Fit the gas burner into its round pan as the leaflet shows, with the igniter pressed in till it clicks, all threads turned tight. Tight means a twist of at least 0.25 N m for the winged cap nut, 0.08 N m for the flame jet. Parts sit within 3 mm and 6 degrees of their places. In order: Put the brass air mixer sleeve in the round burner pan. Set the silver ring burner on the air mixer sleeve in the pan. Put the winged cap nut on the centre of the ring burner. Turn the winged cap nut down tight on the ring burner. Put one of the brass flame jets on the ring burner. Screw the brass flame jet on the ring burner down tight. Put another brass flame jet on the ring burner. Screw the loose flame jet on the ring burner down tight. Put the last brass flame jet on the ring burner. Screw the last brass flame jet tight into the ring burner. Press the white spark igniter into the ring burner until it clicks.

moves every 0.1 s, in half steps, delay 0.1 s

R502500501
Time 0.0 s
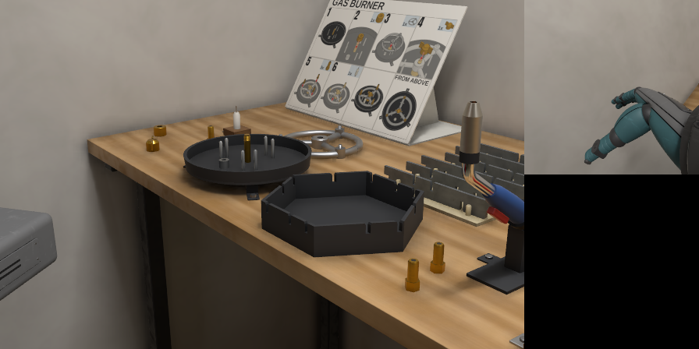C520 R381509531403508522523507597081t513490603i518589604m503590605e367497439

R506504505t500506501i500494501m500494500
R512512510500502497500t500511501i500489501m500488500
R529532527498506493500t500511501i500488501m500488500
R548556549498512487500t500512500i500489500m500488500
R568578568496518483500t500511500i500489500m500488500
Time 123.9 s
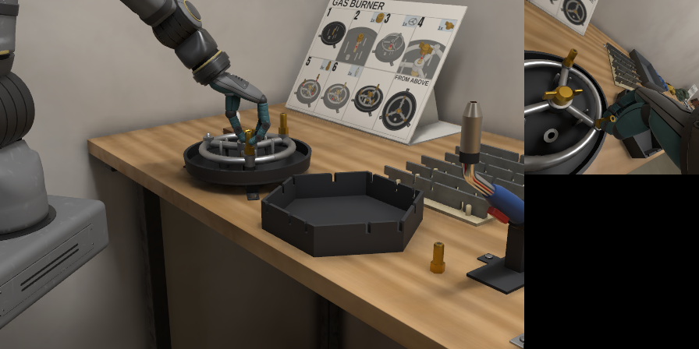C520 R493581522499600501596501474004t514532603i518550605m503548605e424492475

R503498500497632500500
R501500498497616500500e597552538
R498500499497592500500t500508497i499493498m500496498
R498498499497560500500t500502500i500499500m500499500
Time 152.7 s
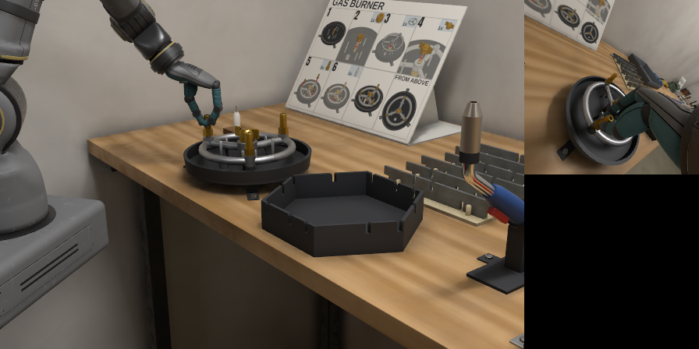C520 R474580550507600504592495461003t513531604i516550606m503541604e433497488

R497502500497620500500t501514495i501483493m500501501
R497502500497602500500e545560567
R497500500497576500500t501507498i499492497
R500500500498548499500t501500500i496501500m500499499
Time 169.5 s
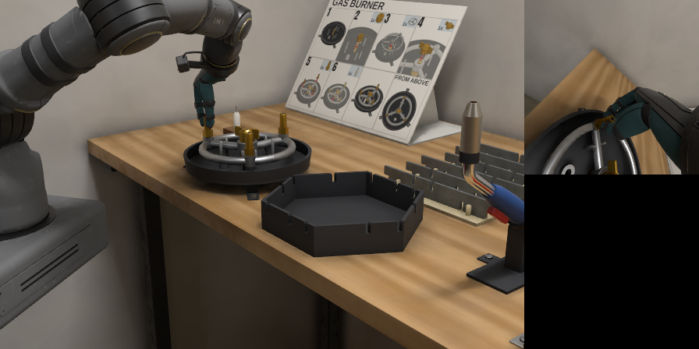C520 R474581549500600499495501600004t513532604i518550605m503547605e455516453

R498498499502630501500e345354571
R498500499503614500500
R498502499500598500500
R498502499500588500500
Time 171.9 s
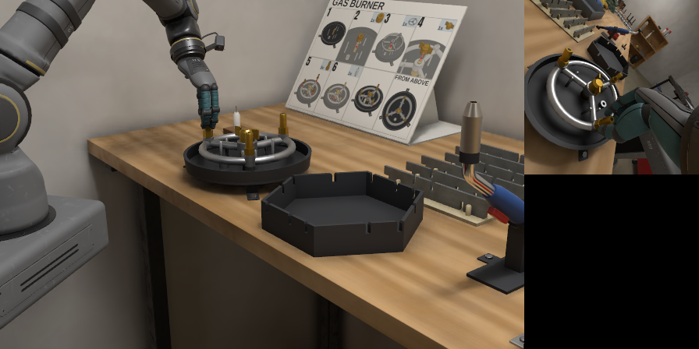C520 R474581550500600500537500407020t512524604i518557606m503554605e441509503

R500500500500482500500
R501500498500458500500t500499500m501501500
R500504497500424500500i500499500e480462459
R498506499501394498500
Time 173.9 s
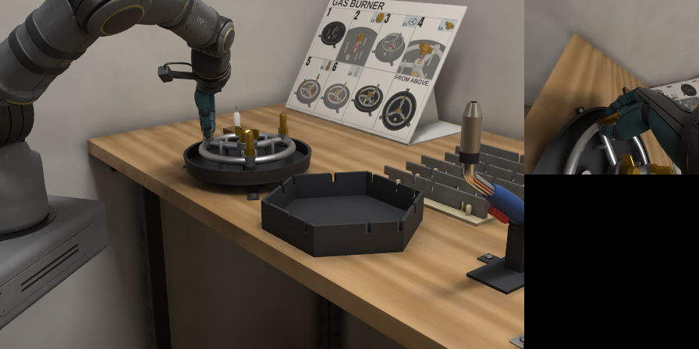C520 R474585549500600500488500599017t513527604i518556605m504557605e456517452

R500500500500534500500t502517493i499488496m500494498
R499500502500570500500t503524489i499485495m500492497
R497500503497594500500
R499502504498596499500i500485495m500496499
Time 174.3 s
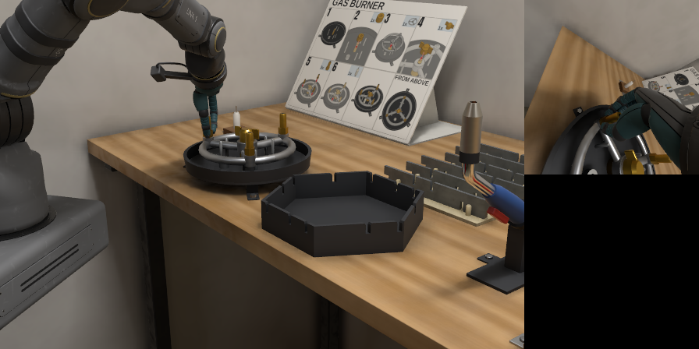C520 R474585549499600500520500598009t512531603i517553604m503552603e445505458

R500502503500584500500
R502502501500572500500
R502500501500568500500t507522490
R500498503500568500500
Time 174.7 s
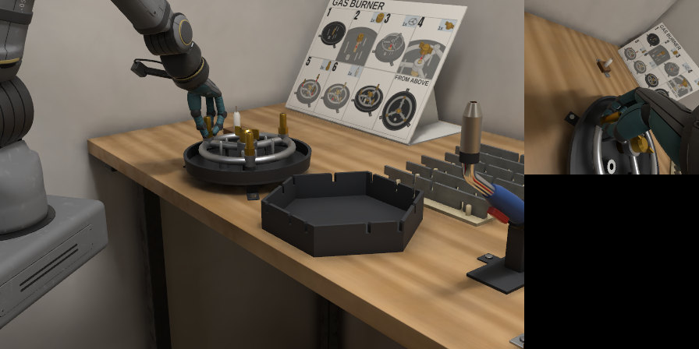C520 R474585549499600499562501578008t510531603i519552604m503552603e425492475

R500498503500570500500
R503498503500572497500
R503500503500584497500
R506500502500600497500t509521490
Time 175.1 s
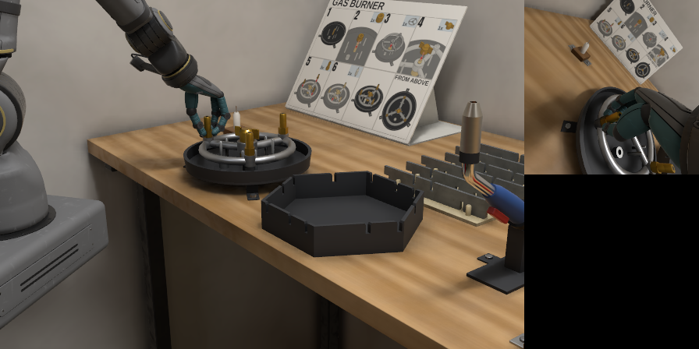C520 R473585550499600500590501544008t510532603i520552604m503552604e419491482

R506500502498614499500
R506500502498622499500
R506500502498626499500
R506500502497626500500
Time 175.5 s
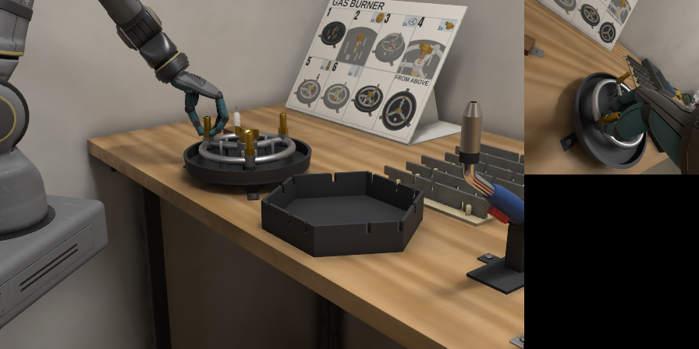C520 R474585550500600502594501467008t512531603i519552604m503551603e426496491

R506500500497626500500
R506500500497626500500
R507500498497618500500e549560560
R505500497497602500500
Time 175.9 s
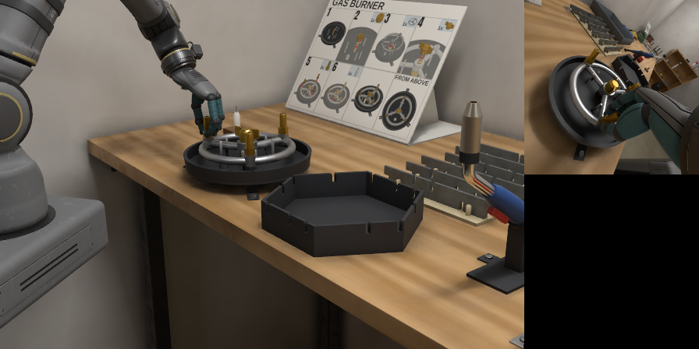C520 R474585551500600501549501413008t511531603i519552604m503551603e435505503

R505500497497576500500t509523490i497485494
R504500495497548500500
R504500495499524502500
Rt511523489i499487495
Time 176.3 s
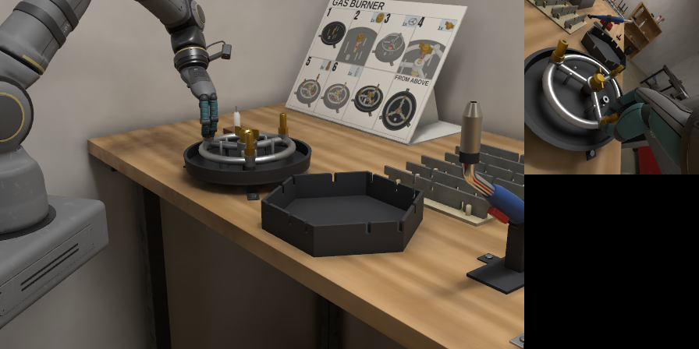C520 R474585551501600501523501403009t510530603i517552604m503552603e438510507

hold
hold
R501500496497482500500t506512496i499493498m500498500
R501500496497466500500t500499500i499500500m500499500
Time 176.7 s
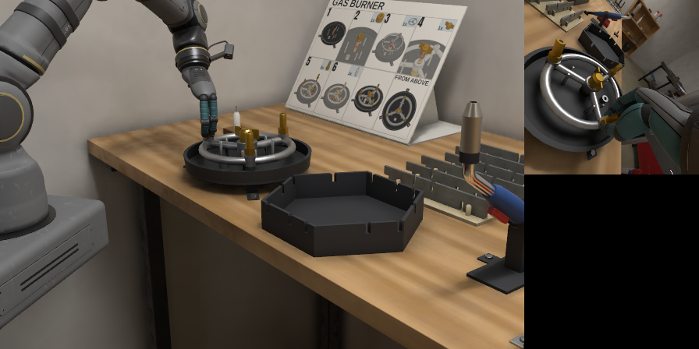C520 R474585551500600501524501403009t510530603i518552604m503552604e438510507

R501500496499466502500i500501500m500501500
Rt500499500i500502500m500502500
Rt500499500i500502500m500503500
Rt500499500i500503500m500503500
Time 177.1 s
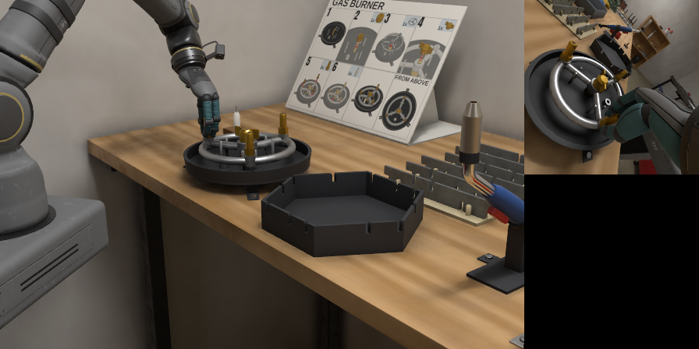C520 R474585550500600500538500408015t509526604i517554604m503554604e437508505

Ri500501500m500501500
Rt500500499i500498500m500499500
hold
R500500500500492500500t501493499i500502500m500503500
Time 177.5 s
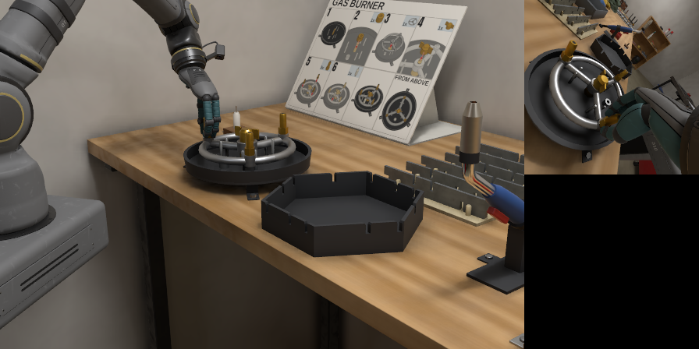C520 R474585550500600500538500408015t509526603i517553605m503554604e437508505

R500500500500476500500t503492500i500505500m500505501
R500494500500472500500t503494501i500505501
R500482500500480500500t502498501m500503501
R500460500i500502501
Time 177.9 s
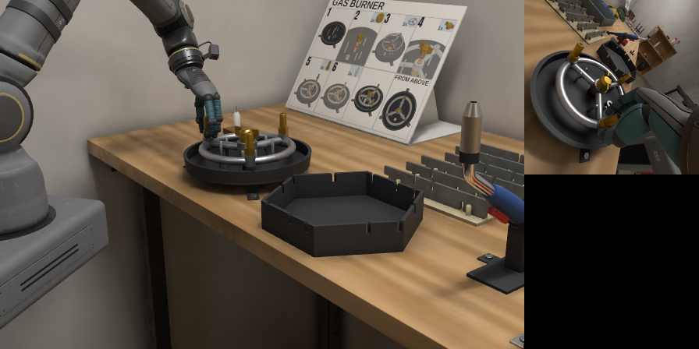C520 R474584550500600500550500413027t512519604i517559605m503558605e435506504

R503430500
R503420508500494500500t501503500i500498499e490484484
R505432525500484500500t501510498i500492498m500497499
R512458557500464500500t501503500i500497499m500499500
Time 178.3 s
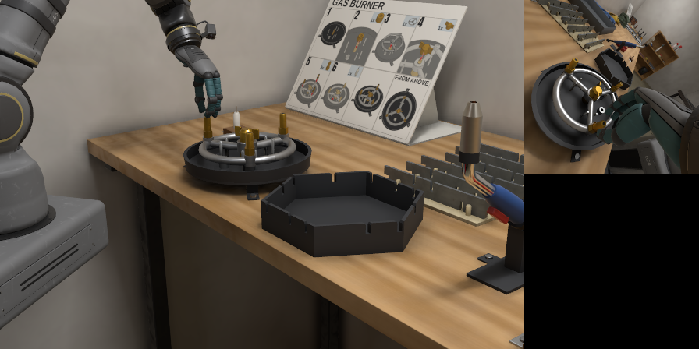C520 R475572551500600500553500415023t513522604i517556605m503559605e433503501

R520480593500442500500t501510498i500493499m500497500
R526494624500422500500t500496501i500503501m500500501
R528498642501412498500
R529504648501406498500
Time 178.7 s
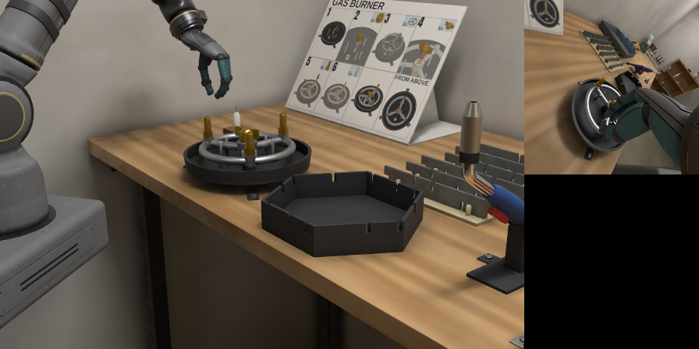C520 R478570570499600500582501443020t513524604i517555605m503557605e435509509

R529510651501404498500
R530526647501406498500
R530546641501412498500e519586555
R525554613501428498500
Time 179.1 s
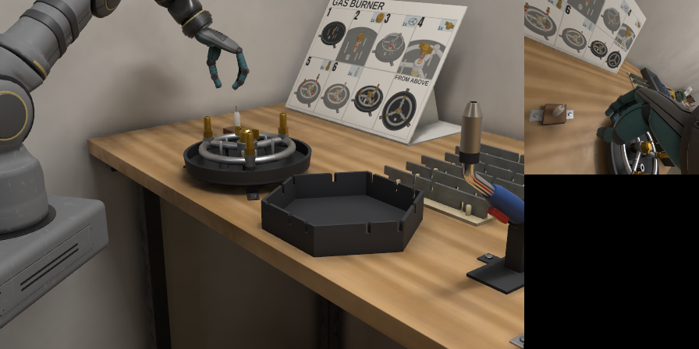C520 R484575598499600499600501501023t513521604i517557605m503557605e437521519

R518548578503450500500
R511530543503472500500
R504514520
R502506507501496498500
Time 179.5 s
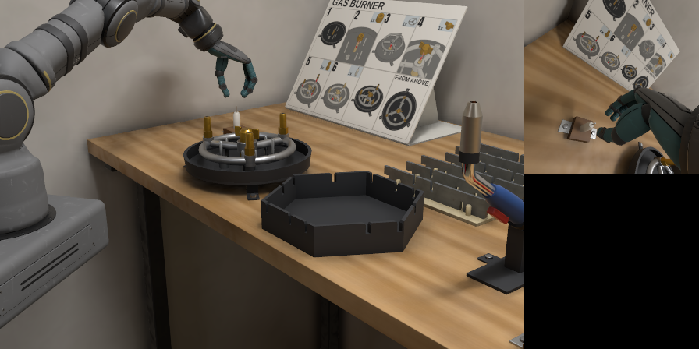C520 R485580606499600499598501518023t513521604i517557605m503557605e438529523

hold
hold
hold
R502504501
R502512501
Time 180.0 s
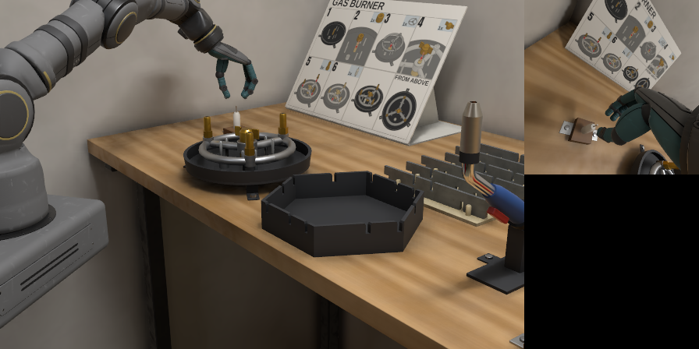C520 R486580606500600500598500518023t513521604i517557605m503557605e438530523

R500528500
R500540500
R501550498
R500550500
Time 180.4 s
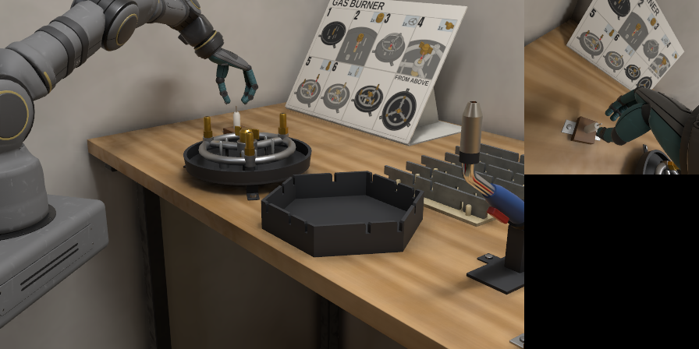C520 R486585606500600500598500518023t513521604i517557605m503557605e438531524

R500542500
R500528500
hold
hold
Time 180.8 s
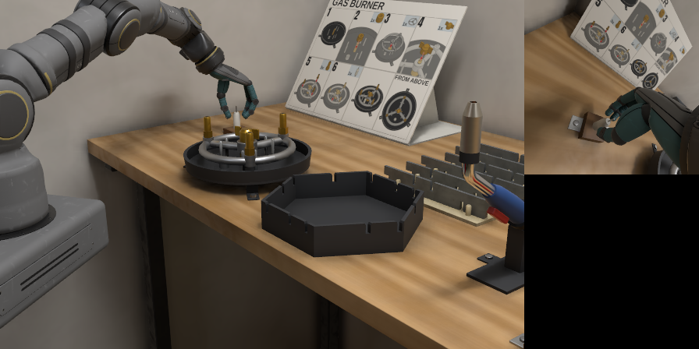C520 R486592606500600500598500518023t513521604i517557605m503557605e439533524

hold
Rt500503500i500498500m500497500
Rt500505500i500495500m500495500
Rm500495500
Rt500504500i500495500m500495500
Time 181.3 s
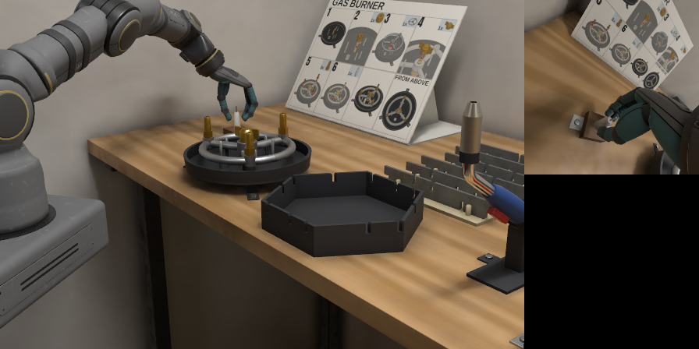C520 R486593606500600500598500518017t513524604i517554605m503554605e439533524

Rt500503500i500495500m500495500
Rt499504500i500495500m500495500
Rt499499500i501500500m500495500
Rt500499500m500494500
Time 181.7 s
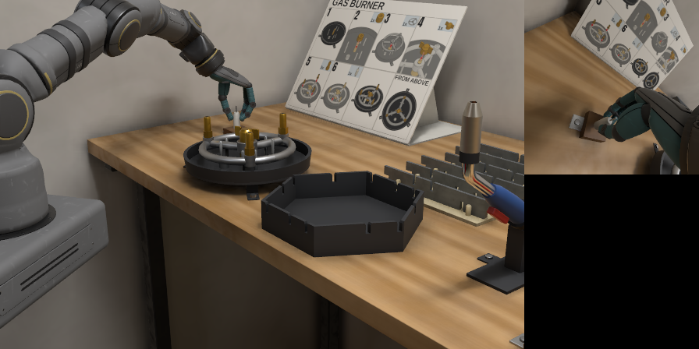C520 R486592606500600500598500518010t513526605i517550606m503548605e439533524

Rm500494500
Rt501507499i500495499m500500499
Rt500510498i499493499
Rt500508498i499495499
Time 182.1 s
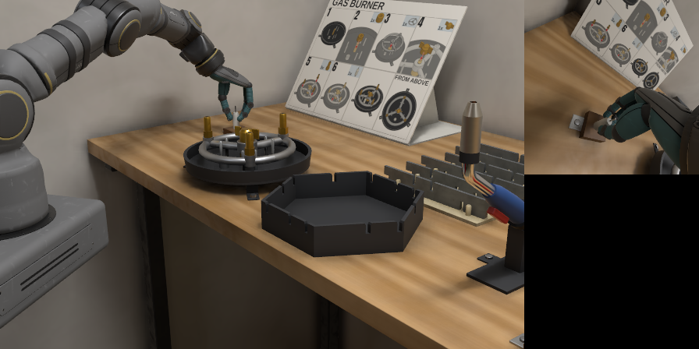C520 R486592606500600500598500518008t513527605i518550606m503546605e439533524

Rm501499499
Rt501507498i500494498m501497499
R501500498
hold
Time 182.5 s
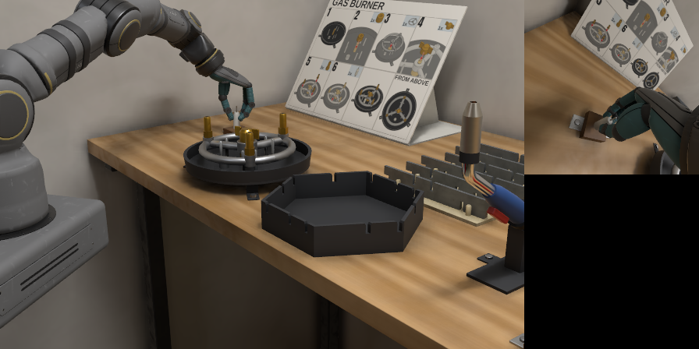C520 R486592606500600500598500518008t513528604i518550606m504546605e439533524

hold
hold
R500492500
R500480500
